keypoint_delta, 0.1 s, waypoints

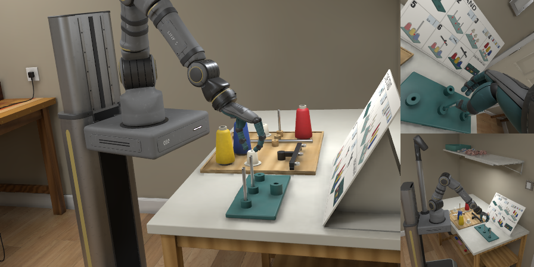R 94 354 1140, 5 100 -4, 79 -7 -61, 20, tips 13 22 105, 20 55 106, 5 56 105. Base. Camera 1246, -2 26 96, 100 9 0

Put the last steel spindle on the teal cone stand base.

R548461601494501499507500503t500498500i500503500m500502500 B500500500
